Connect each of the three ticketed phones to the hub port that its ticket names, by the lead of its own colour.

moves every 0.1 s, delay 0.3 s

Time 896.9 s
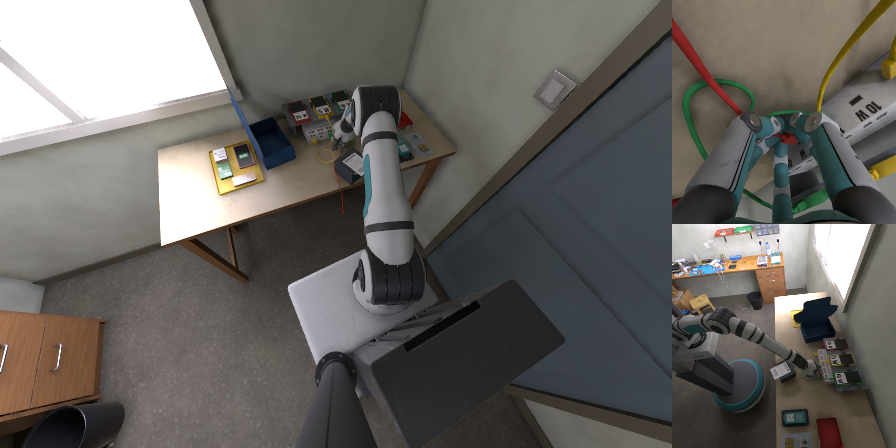C562 R505698475484586549488449585016t500489644i511497644m514511646r485513646l490497644e521581364

R500499500
hold
hold
hold
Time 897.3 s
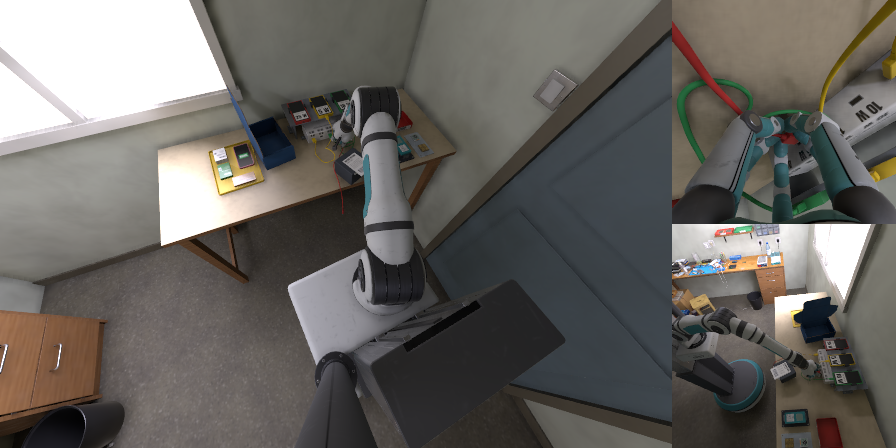C562 R505698476483586549488449585016t500489644i511497644m514511646r485513646l490497644e521582364

hold
R500498500
hold
hold
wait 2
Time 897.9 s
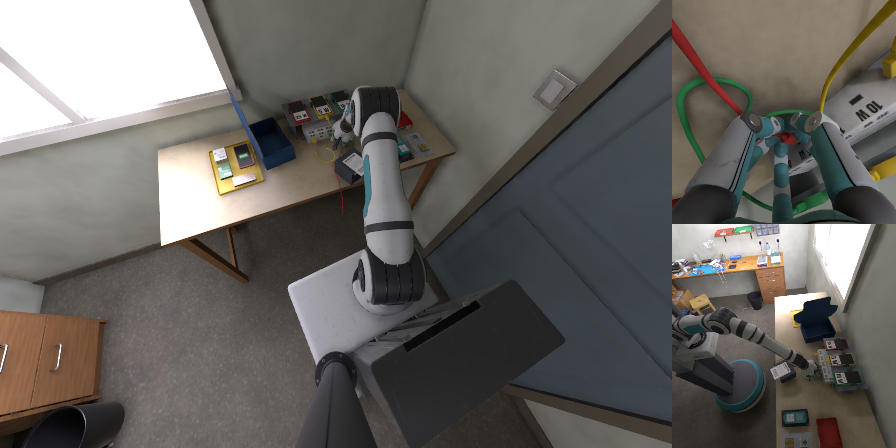C562 R505697476483586549488449585016t500489644i511497644m514511646r485513646l490497644e521582364

hold
R500499500
hold
R500499500
R500499500
R500499501
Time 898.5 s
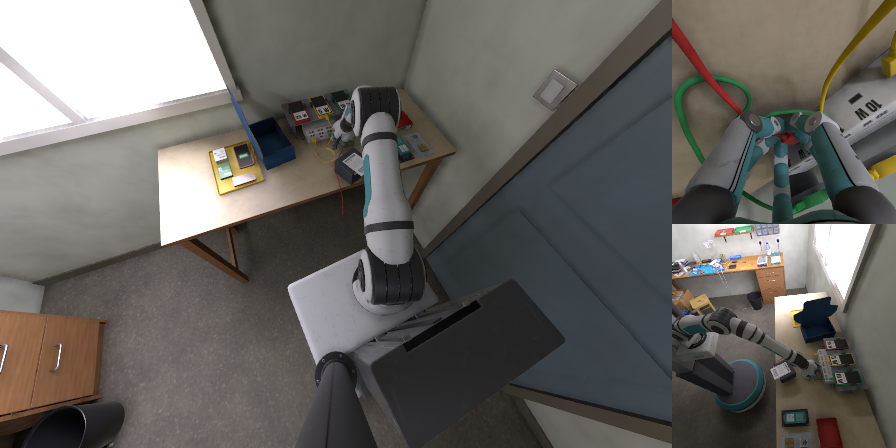C562 R505697477484586549488449585016t500489644i511497644m514511646r485513646l490497644e521582364

hold
hold
hold
hold
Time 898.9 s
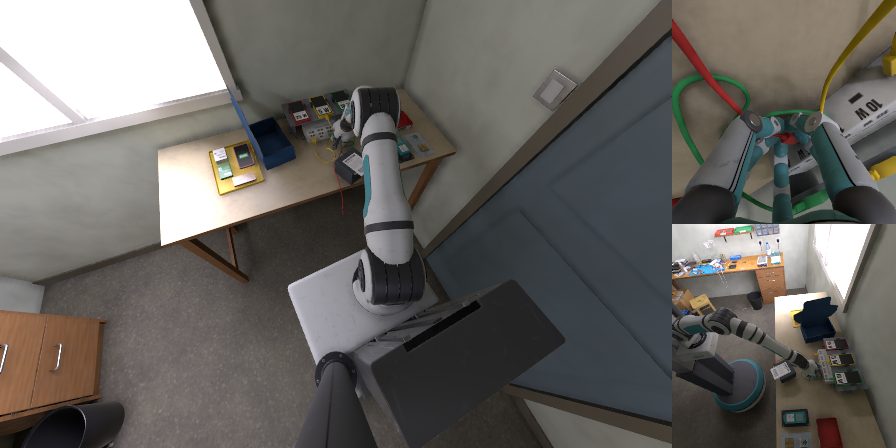C562 R505698477484586549488449585016t500489644i511497644m514511646r485513646l490496644e521582365

hold
R500498501
hold
R499499501
R499499501
hold
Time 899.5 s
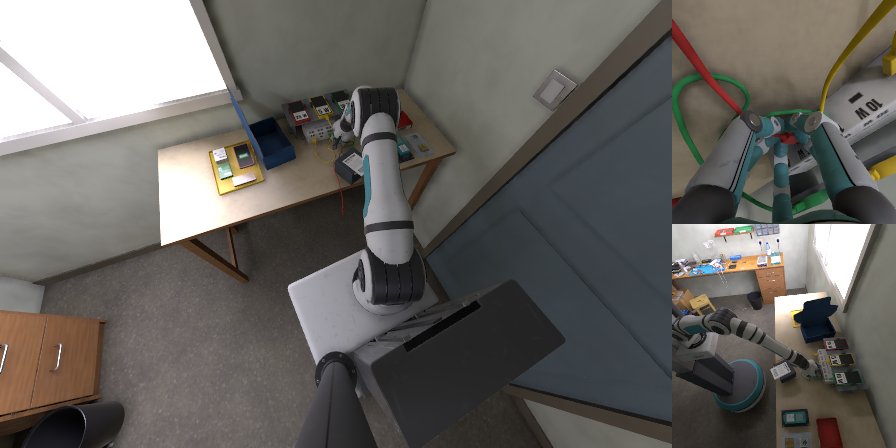C562 R505697477484586549488449585015t500489644i510496644m514510646r485512646l490496644e521583365

hold
Rm491496496
hold
hold
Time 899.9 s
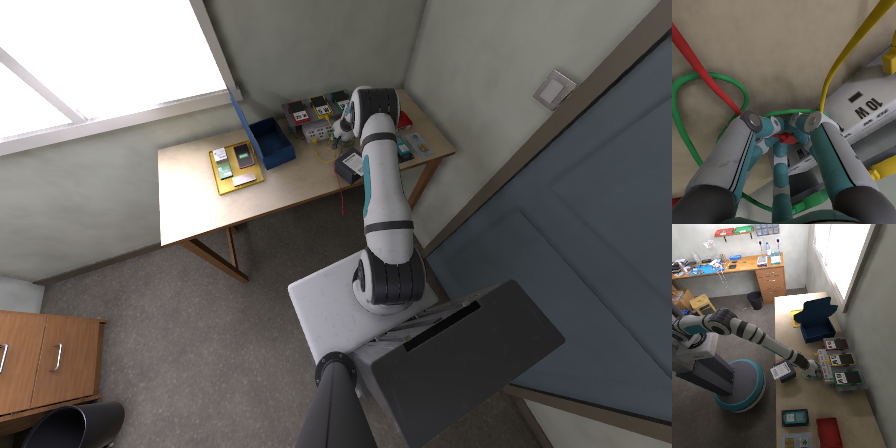C562 R505697477484586549488449585015t500489644i510496644m513510645r485512646l490496644e521583365

Rt500505498i492503496m489493494r512493494l507503496
R499499502t500505497i492503495m488493493r512492493l508504495
Ri491503495r513492493
Rt500505497m488493494
R500498501l508504495
hold
R499499502
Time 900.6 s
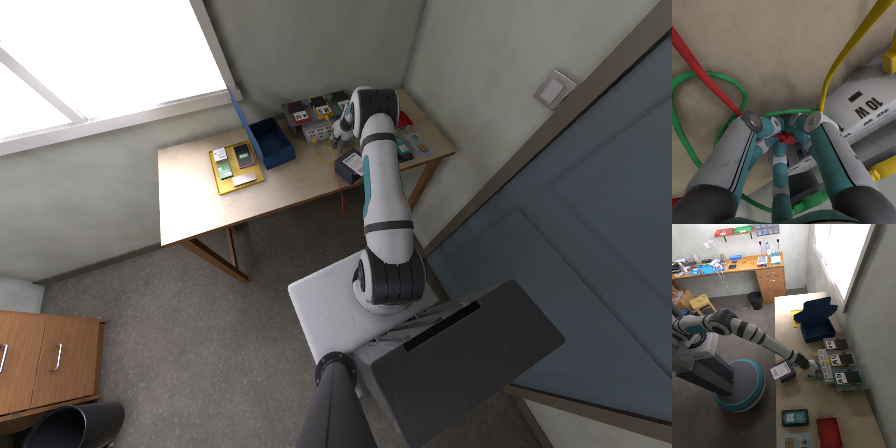C562 R504697478484586549488449585014t500490644i510496644m513509645r485511646l490496644e521583365

R499499502
hold
hold
hold
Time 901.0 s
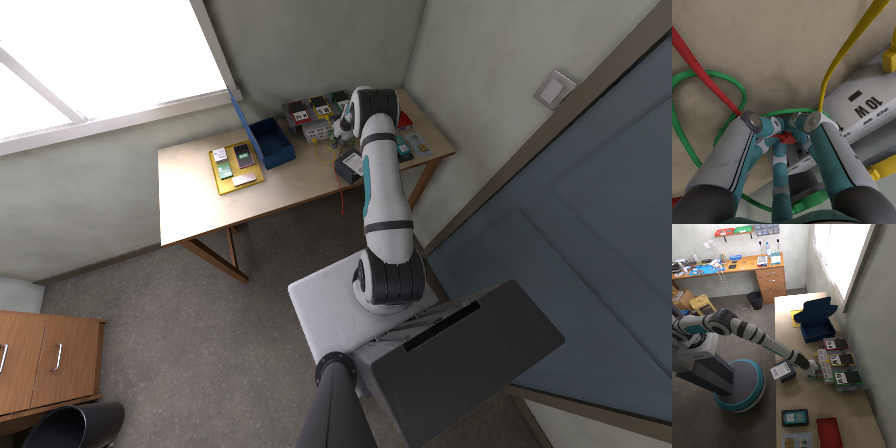C562 R504697478484586549488449585014t500489644i510496644m513508646r485510645l490495644e521583365

Rt500509495i486506491m485489489r516489490l513506491
R499499502t500510494i485506490m484488488r517488489l515507490
R499499503499500499500t500510494r517487489
hold
R499499503t500510494i485506490r517488489
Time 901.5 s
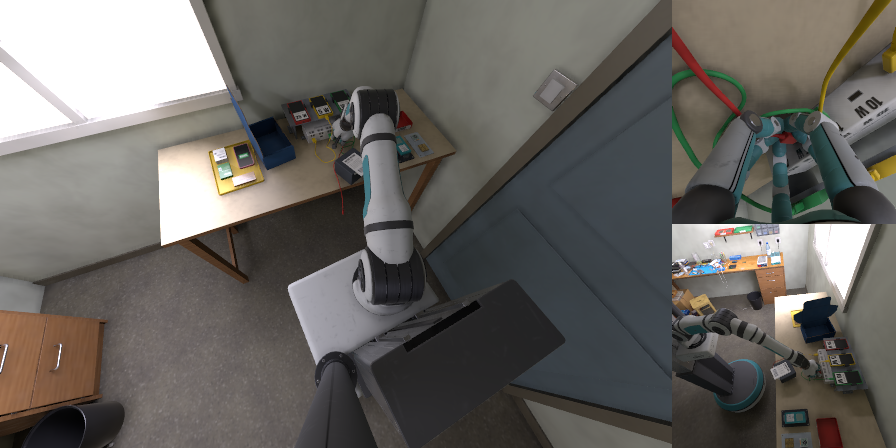C562 R504697478484586549488449585013t500490644i510496644m513508645r485510645l490495644e521583365

hold
R498499503500500500500
R498498503499500500500
R499498504
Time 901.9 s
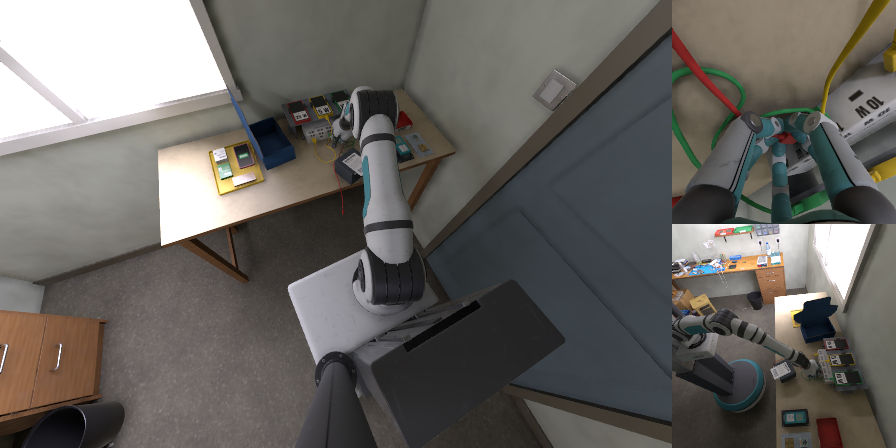C562 R504697479484586548487450586012t500490644i510495644m512507645r485509645l490495644e521584366

hold
hold
hold
hold
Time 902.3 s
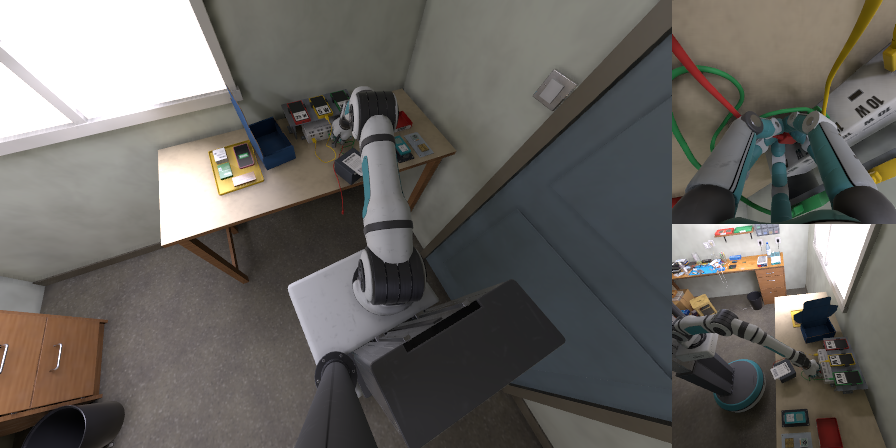C562 R504697479484587547488451586011t500491644i508494644m512506644r484508645l490495644e521585366

R499498501500499500500t500507495i488507491m489490491r513488490l513507491
R499497500t500500499i498504497m494498497r508495496l504504497
R499498500500499499500t500491502i508500502m501507501r502503500l493500501
R499498500499499499500t500488503i512499503m503510502r500507501l489499502
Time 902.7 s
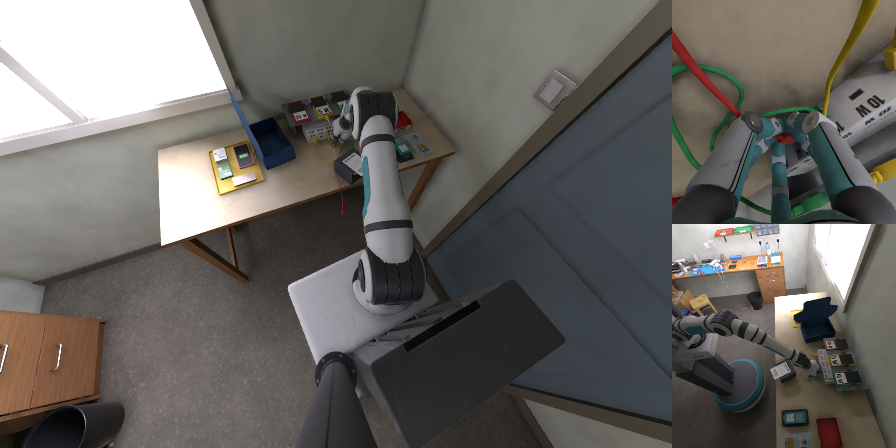C562 R504697479484587547487451586011t500491644i508494644m512506644r484508645l490495644e521585366

R499499498499499499500t500488503i512499504m503511503r501508502l489499503
R500500496499499499500t500490502i508499502m502511502r502507501l491500502
R501501495499500498500i506499502m501510502r503506501l496500501
R500501496499500498500t500496501i506498502m500510502r505506500l499500500
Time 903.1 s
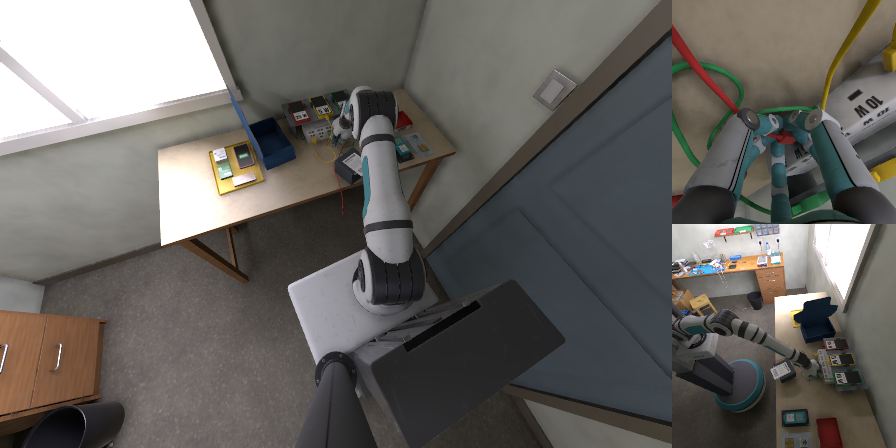C562 R504697479485588546486452587022t500482646i515494645m514511645r483512646l483493646e521585366

R500500496499500498500i506496502m498509502r506505500l502500500
R500500496499499497500t500501500i498498500m497502500r506498498l505501498
R500500496500499497500t500506497i492500496m493495496r508491494l510503495
Rt500510495i486501493m490489493r511485491l514505492
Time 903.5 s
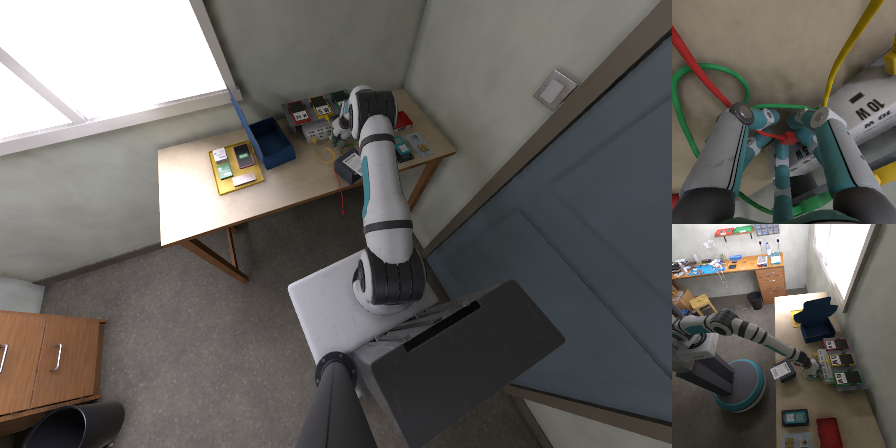C562 R504697478487588545485454587030t500477646i519497646m515516646r484519647l477493647e520585365

R501500497500500499500
R501500498i493501497m491492495r510490494l506502497
Rt500499501i498501500m493498498r509495497l501501500
Rt500497503i502500502m495501500r507499499l498500502
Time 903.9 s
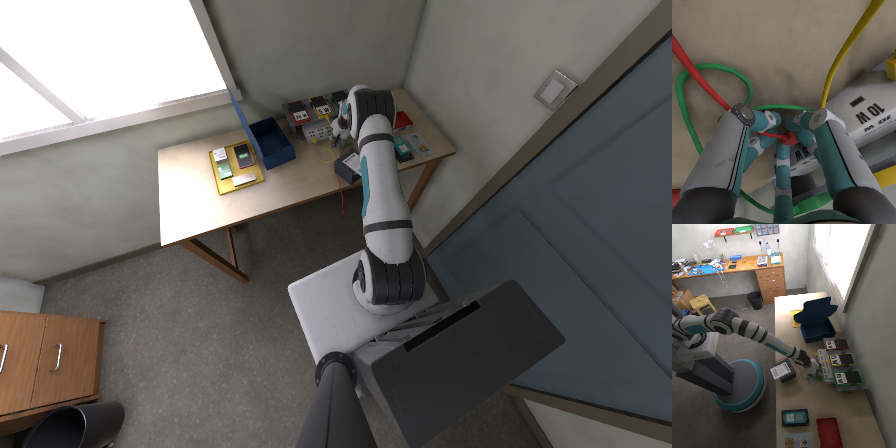C562 R504697477489589544483454587021t500484643i511497642m514513644r485514645l487495642e520584365

Rt500496502i503500502m496502500r506500499l497500502
Rt500497502i503500502m496502501r506500499l497500502
Rm496502500
hold
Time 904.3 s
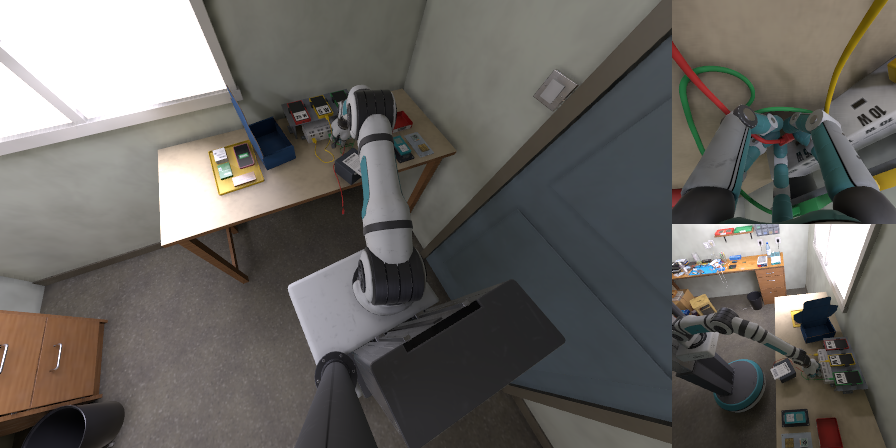C562 R504697477489589544483455587020t500484644i511496643m514511644r485513646l488495643e519584365

Ri502500501m496502500r505500499l499500501
Rt500499501l498500501
Ri503500501m497502500
hold
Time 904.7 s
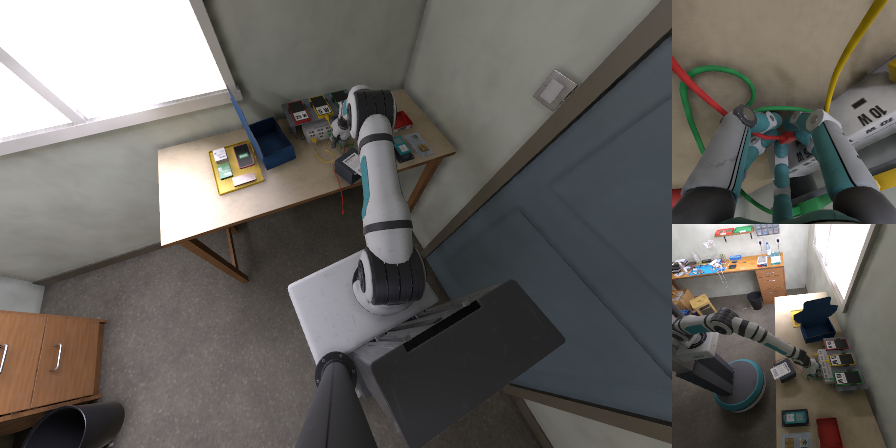C562 R505697477489589544483455587022t500482645i512495644m514513645r485514646l485494645e519584365

Ri503500501r504500499
R500498498m496502500
R500497498
R501494498499501501500l499500500
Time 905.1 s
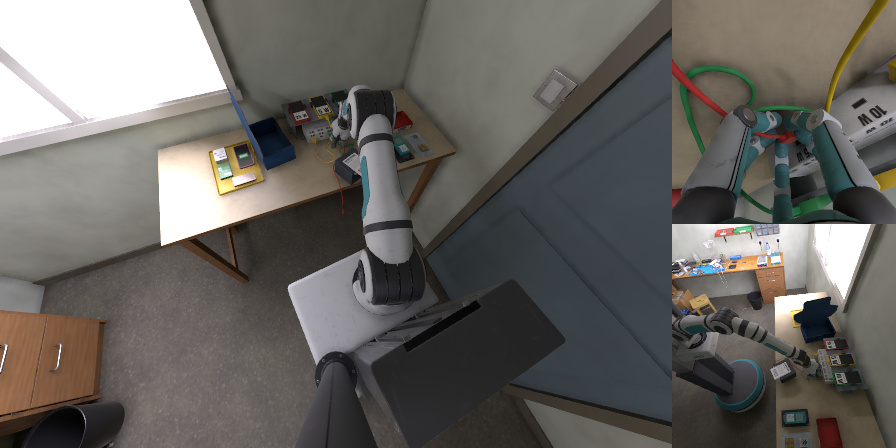C562 R505698477489589544483455587024t500481646i513495644m515514646r485515646l484494645e519584365

R501491498m497501500
R502488498499501502500t500499500i502499501r504500499
R501486498498501502500t500497501i506498502m498503501r503502500l497499501
R501485499497501501500t500496501m498504500r503503500l496499501
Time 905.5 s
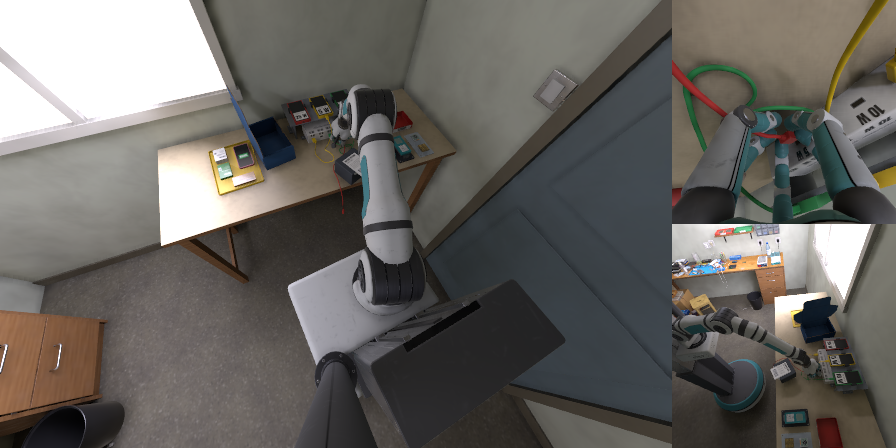C562 R505696476489589543484455588024t500481646i514496645m514514646r485515647l483494645e520583364

R500484500497500499500t500496501i506498501m497504500r503503500
R500485502496500499500m497504500
R499488502496500499500r504501499
R499492503496500499500i500501500m496502499
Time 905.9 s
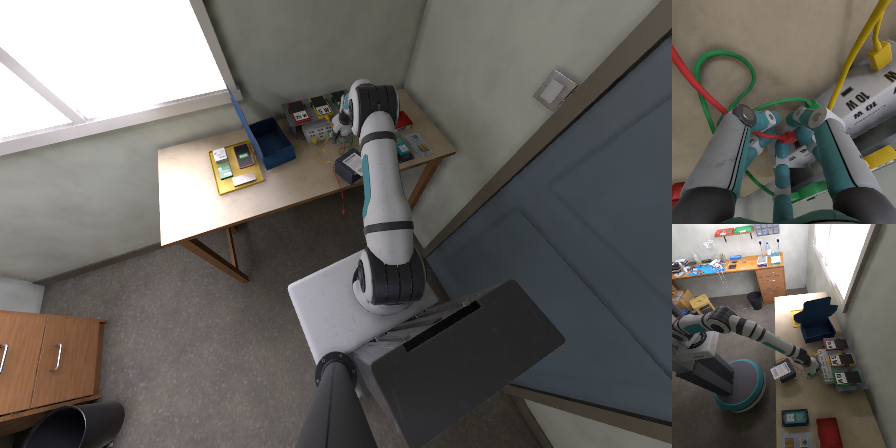C562 R505691476488591541486458590029t500478647i519493647m515517647r485518647l480494646e520580364

R498495504496500499500i499500500r505500498
R499498503497500500500r505499498
R499498502m496501500r506499498
Rt500501500r506498498
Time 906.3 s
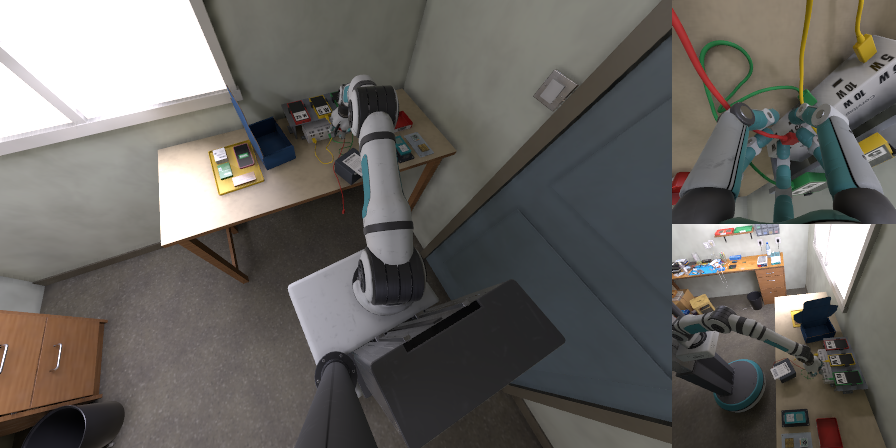C562 R504687477489593535485464592032t500477647i522493647m514519647r485519648l479493647e520583365

R500499499500500500500m495501500r507498498
hold
Rm494500499
Rr507497498
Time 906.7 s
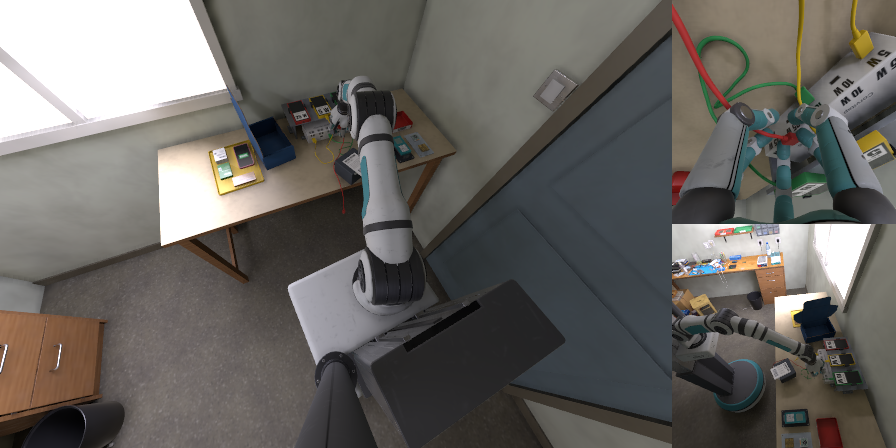C562 R504686478489594533485465593032t500477647i521493647m515519647r485519647l479493647e520584365

hold
Rm493500498r508497497
R500499498499500500500t500501500r508497497
R500499498498500500500m493499498
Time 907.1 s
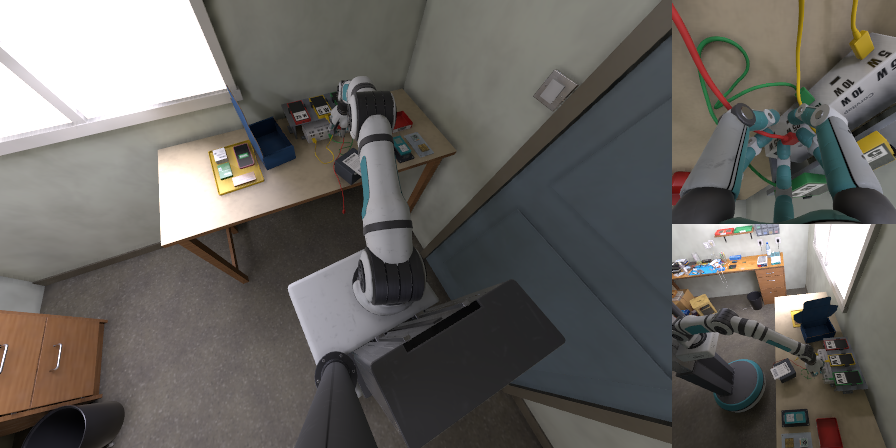C562 R504687478489594533485466593031t500478647i521493647m514519647r486519647l479493647e520585365

R501500498497500499500r508497497
R501501498497500499500m492499498
R500502498497500499500t500500499r509496496
R500502498497500500500
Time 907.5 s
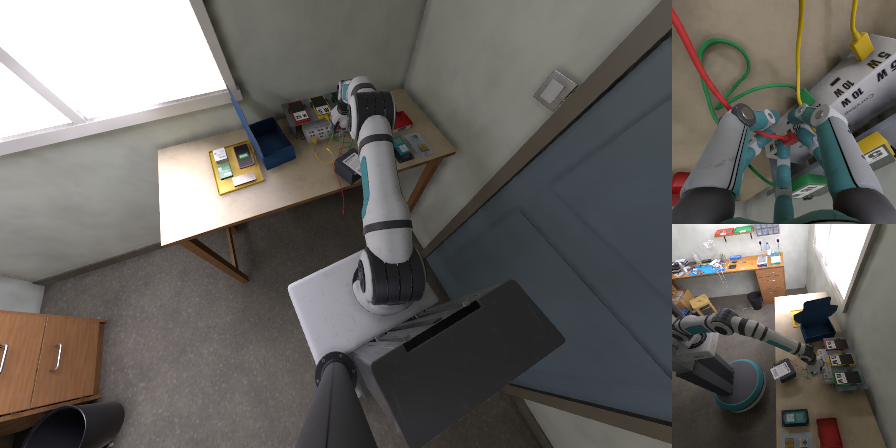C562 R504687478490594531485467593030t500478647i521493647m514518647r486519647l479493647e519586366

R501502498497500500500
R501501499497500500500m491499497
Rr509496496
R500501499r510496496
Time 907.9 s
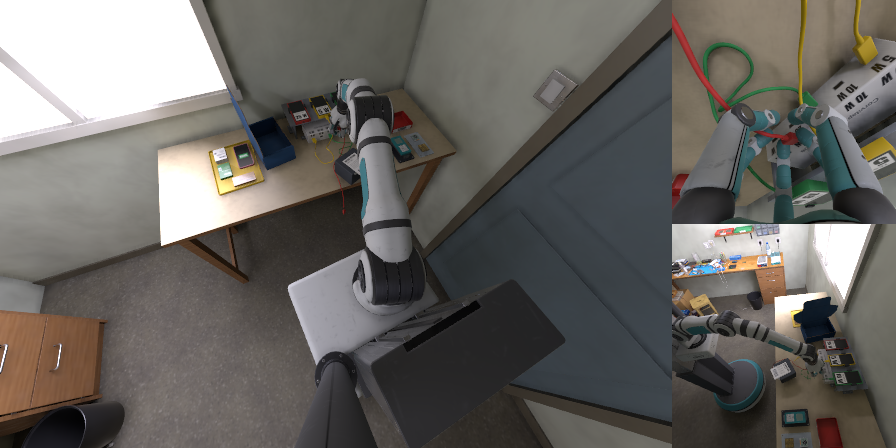C562 R504688477490596527484472595030t500478646i521493647m514518647r486518647l479493647e519588366

hold
hold
Rt500501500m491500497
Rm490500497r511497496
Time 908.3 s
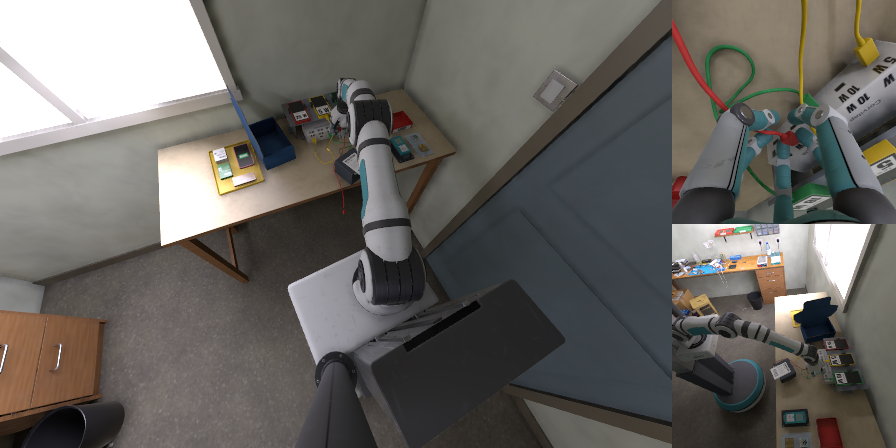C562 R504688477490596525484474595029t500478646i521493647m514518647r486518647l479493647e519591367

hold
Rt500500501
Rm490500498
hold
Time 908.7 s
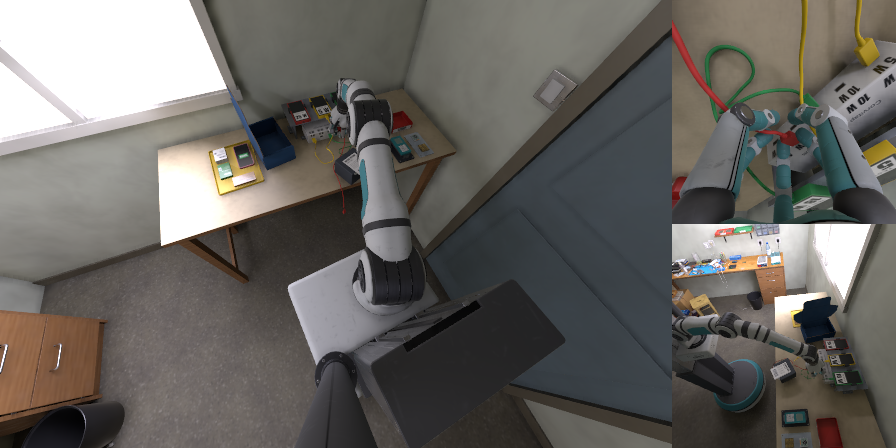C562 R504689478490596525484474595029t500478646i521493647m514518646r486518647l479493647e519591367

Rm489500498r512497496
hold
Rt500501499
hold
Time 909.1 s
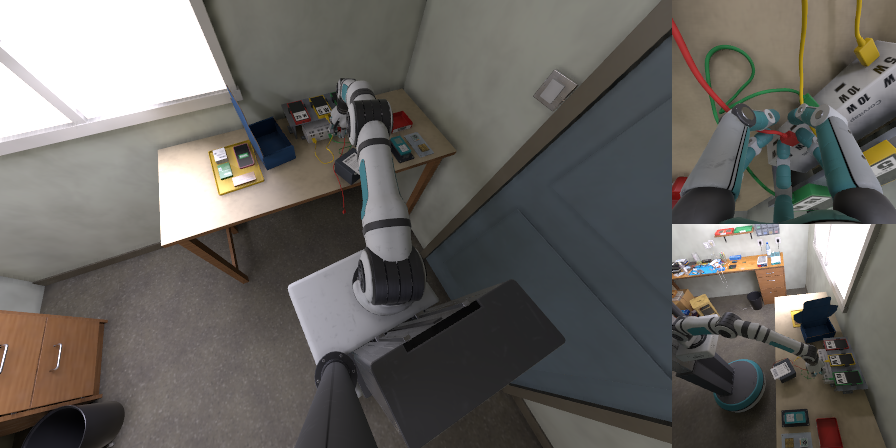C562 R504689478490596525484474595029t500478647i521493647m514518647r486518647l479493647e519591367

R500501499
Rm488500497r513497496
R501502499
R501502499
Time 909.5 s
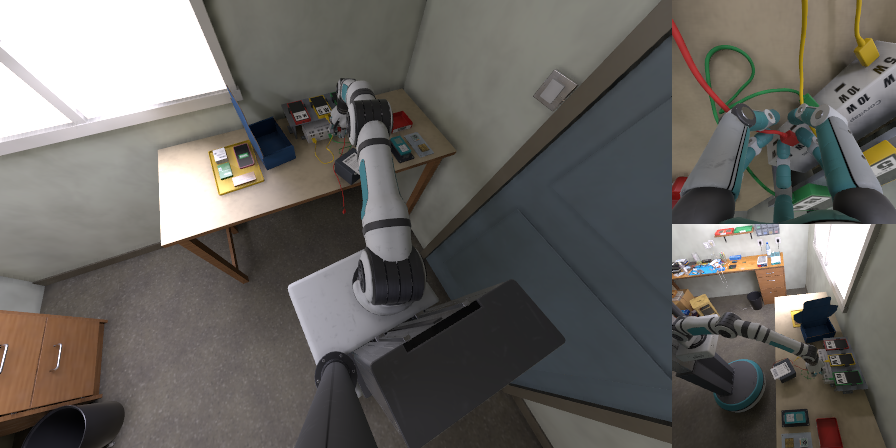C562 R504689478490596525484474595029t500478647i521493647m514518647r486518647l479493647e519591367

R500502499
R500502499
Rm488500496
Rm487500496
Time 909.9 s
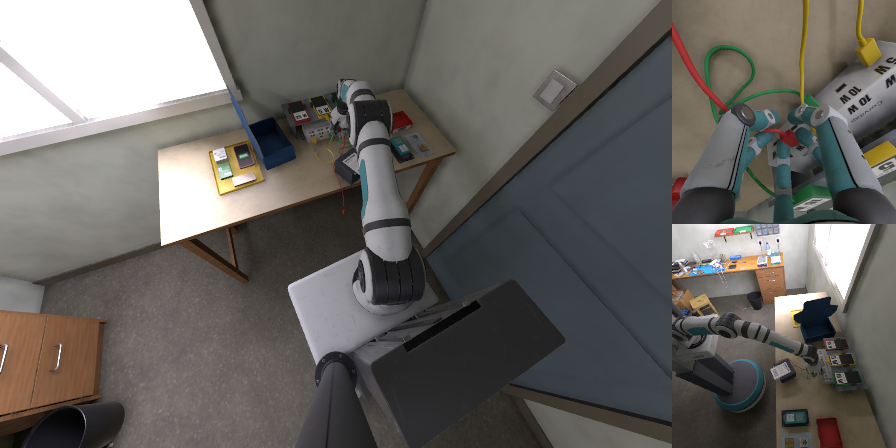C562 R504689478490596525484474595029t500478647i521493647m514518647r486518647l479493647e519591367

Rr514497495
hold
hold
R501502498
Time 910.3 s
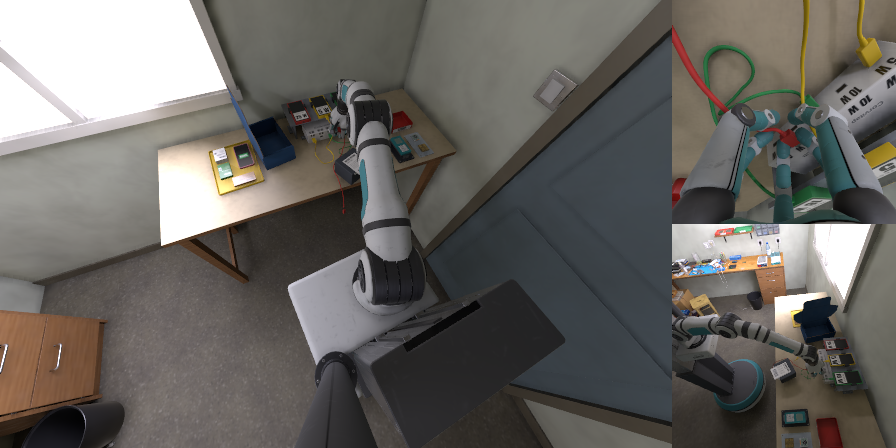C562 R504689478490596525484474595028t500478647i521493647m514517647r486518647l479493647e519591367

R501503498m487501497r514498495
hold
R500502499t500502500i499501500m492501498r508498497l501500500
Rt500505500i495502500m497500499r503499499l505501500
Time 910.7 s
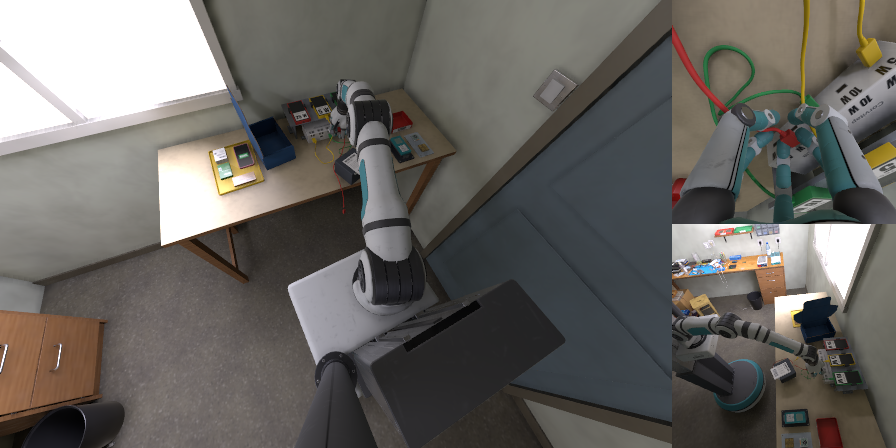C562 R504690478490596525484474595028t500478647i521493647m514517647r486518647l479493647e519591367

R500501500m499500500r502500500
R500500501t500506500i495502500m499500500r502500500l505502500
R500499501t500504499
R500499501t500505497i495502497m494495497r506494496l505502497
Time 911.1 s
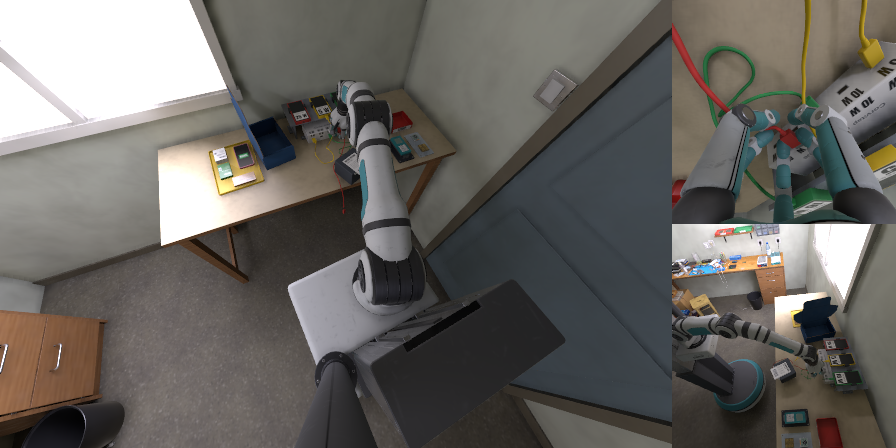C562 R504690478490596525484474595029t500479647i520493647m514518647r486518647l480493647e519592368

R500499501t500509495i490503494m490490494r510489493l510503494
R500498501t500512494i486505492m488486492r513485491l514505492
Rm488488492l511504494
R500499500
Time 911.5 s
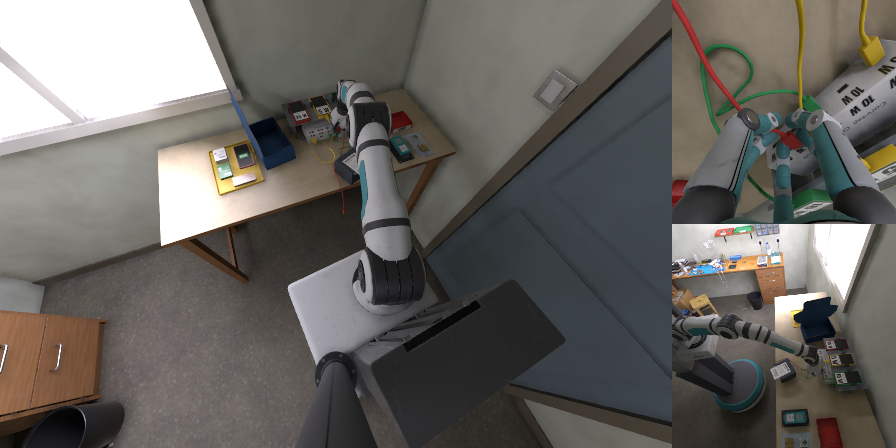C562 R504690478490596525484474595025t500484646i513496645m515517646r485517647l486496645e519593368

Rm493494495
hold
Rt500497503i506497504m503503504r497502504l494497505
Rm501502504r498501504
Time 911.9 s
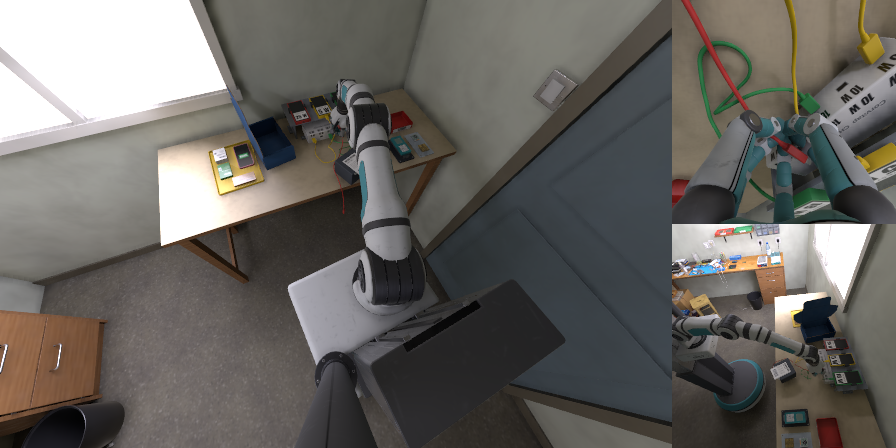C562 R504690479491596525484474595008t500489644i507498642m507510643r493510643l493499642e519594368

Rm501500503
hold
Ri501500501
Rt500500499l499500500
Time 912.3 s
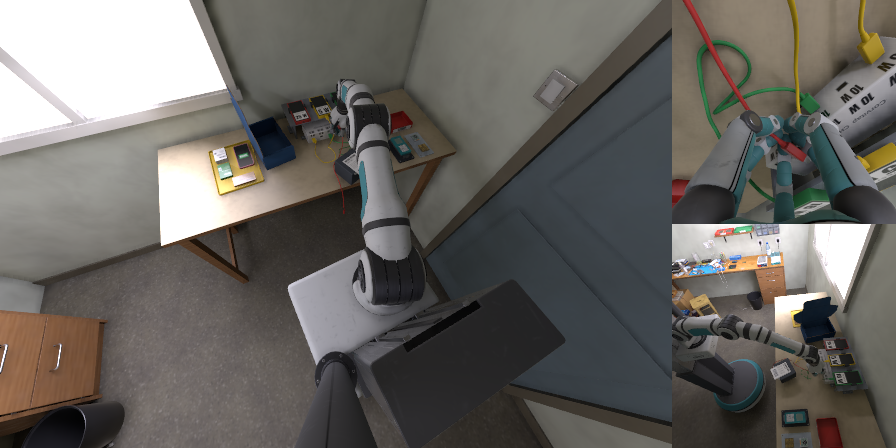C562 R504690479491596525484474595014t500486647i512496646m509513646r491512647l489496646e519594368

hold
hold
hold
R501498499
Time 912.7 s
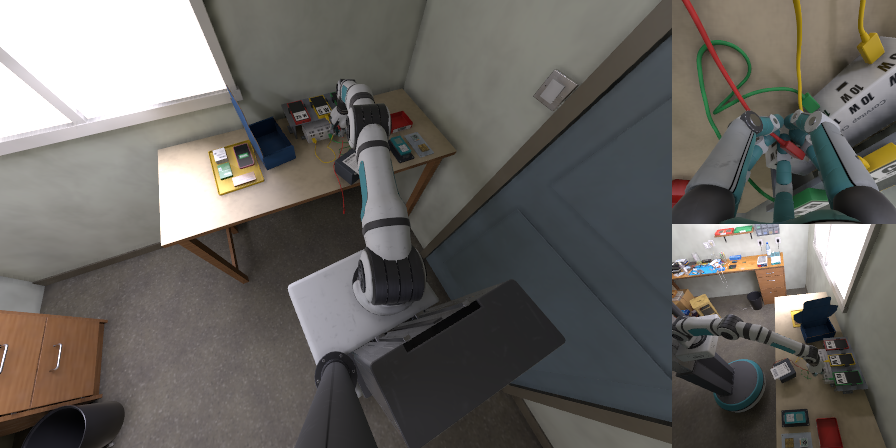C562 R504690479491596525484474595013t500486647i513496647m509511647r491512647l487496646e519594368

R501497499500500499500
R501496499501500499500
R501494500501499499500
R502492501501498498500
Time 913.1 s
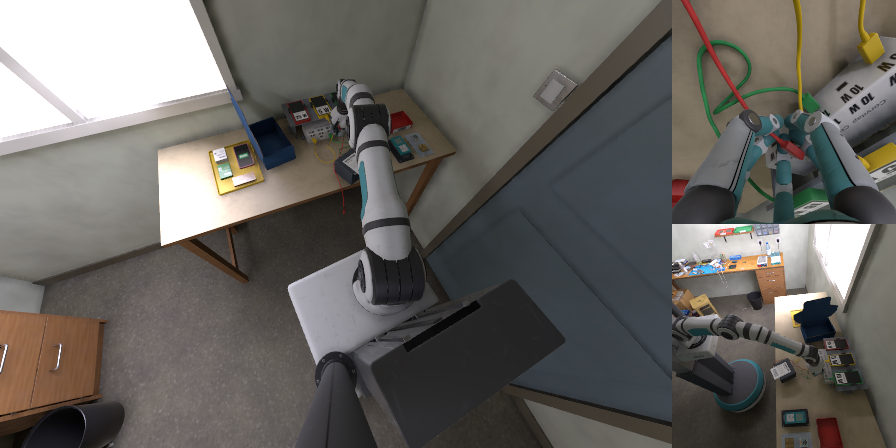C562 R504690479491596525484474595013t500486646i513496647m509511647r491512647l487496646e519594368

R503492504502498498500
R502494507503498498500
R502496510502498498500
R501498512502497499500
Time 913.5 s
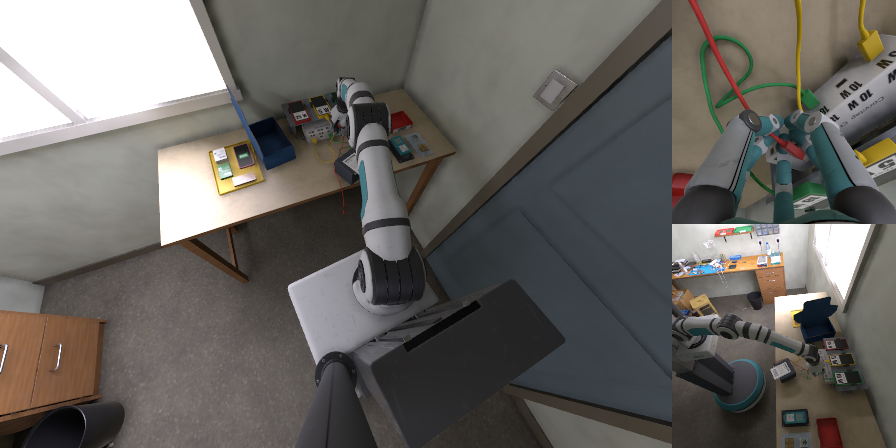C562 R505688480493596526482473595013t500486646i513496647m509511647r491512647l487496646e519593368

R501500510
R501500506500498500500t500501500
R500500503
R500500501t500499500i502500499m501502500r499501499l498499500
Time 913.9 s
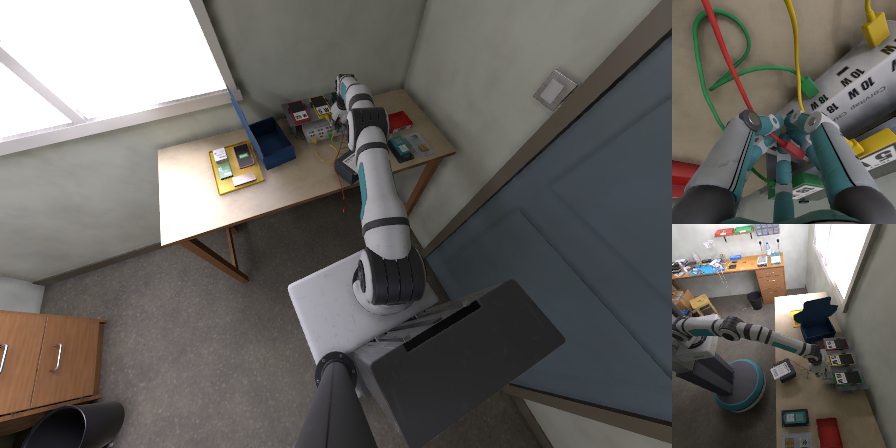C562 R505687485493596528478471593013t500486646i513496647m509511647r491512647l487496646e519600369

Rt500495500i506499499m502504500r497505499l495498500
R500501499t500494500
R500501498t500495500i506500500m502504500r498504500
R500501497i505500501r499501501
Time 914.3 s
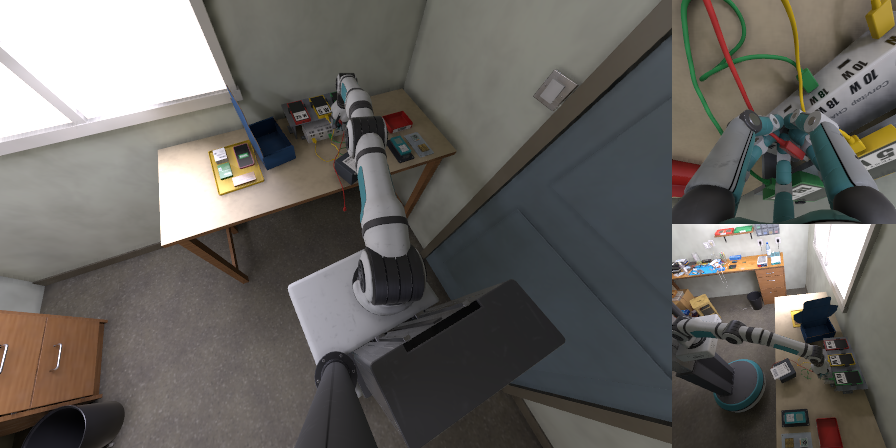C562 R505687486493596528477471593013t500485647i514494646m509511646r491512646l486496646e519604370

R501501497m502503501
R501502497t500501500
Ri501501501m501501501r500499500
R500502497500500500500i500501500
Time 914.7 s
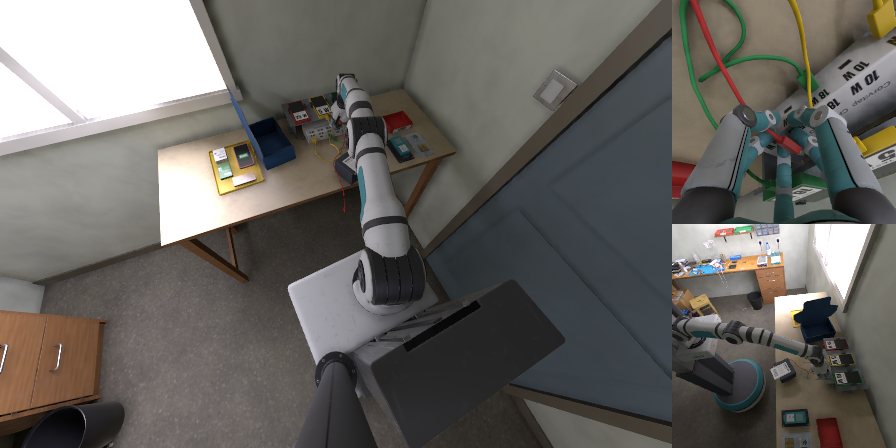C562 R505688486493596528477471593023t500479647i520493646m510515646r489516646l482494646e519603370

Rt500501500i499501500m501500500
Ri498501500
Ri498501500
Rm501499501
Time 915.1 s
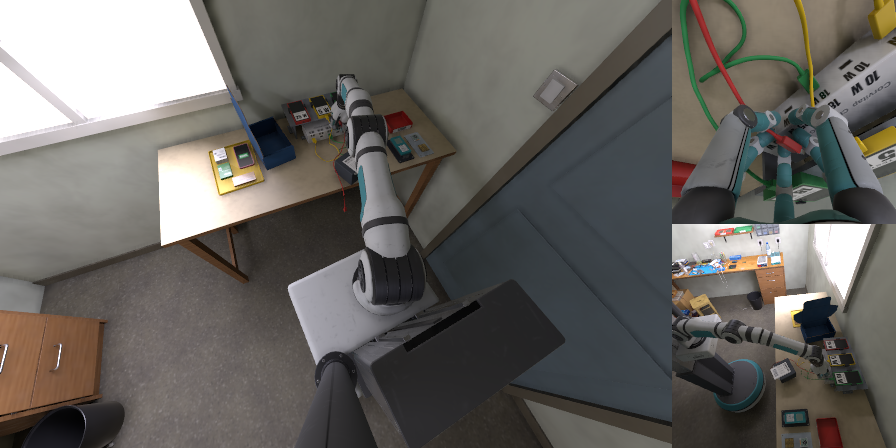C562 R505688486493596529477470593023t500480647i521494647m511516646r489516647l482494646e519602369

Ri498500500r500498500
R500502498500500500500i499500500
R500503498501500501500
R500503499502500501500
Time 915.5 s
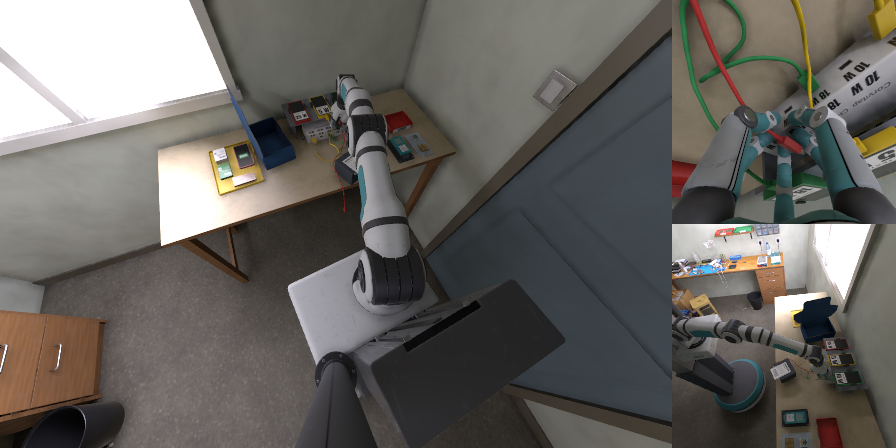C562 R505688486493595529477470593023t500481647i519494647m511516646r489516647l482494646e519602369

R500503499t500499500i502500500m502502501r499500500l498500500
Rt500498500i503500500m503503501r499502500l498499500
R500503499500500500500t500498500m503504501r498502500
Ri503501500m504504501r498503500
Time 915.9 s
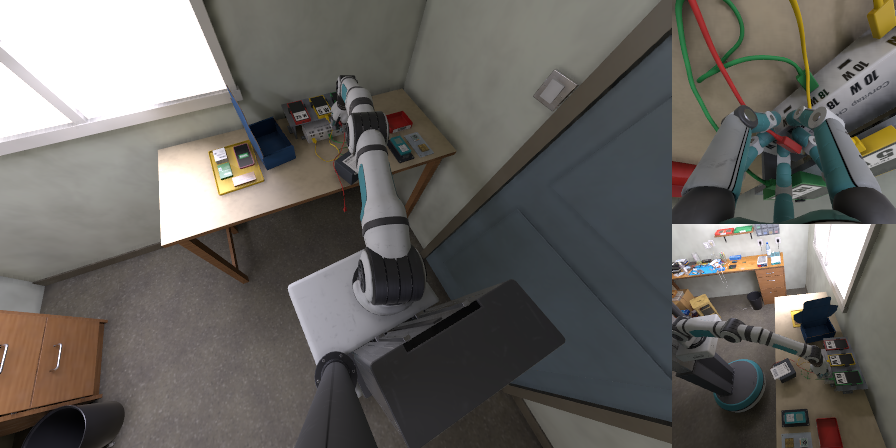C562 R505688486492595531477468592021t500481647i518493647m511514647r489515647l482494646e519600369

R500503498t500499500i503501500m504505502l499500501
Rt500497500i505500500m506507502r497505501l497499500
R500503497t500499500i504500500l498500500
R500503497t500496500i507499500m508509502r495507501l495499500
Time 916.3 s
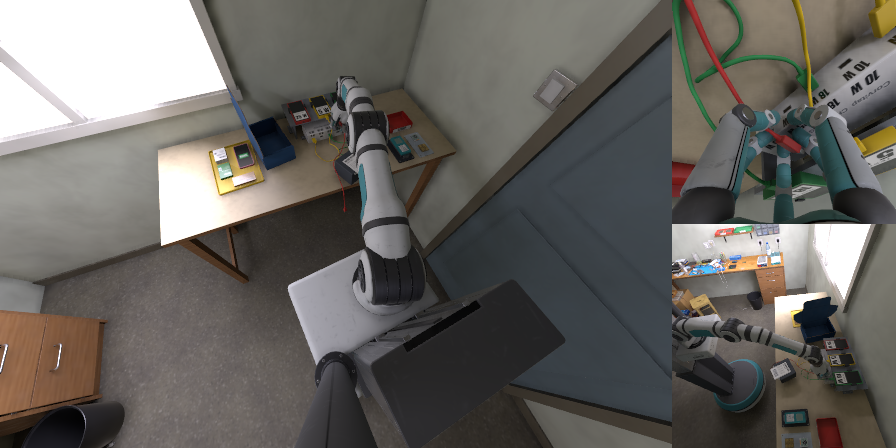C562 R505688486492595532477467592024t500478647i520493646m511515645r488516646l480493646e519599369

R500503496t500499500i502500500m506507502r496505501l498499500
R501503496t500496500i503499500m507509501r494507501l496498500
Ri501499500m506507501r495506501
R501502497l497499500
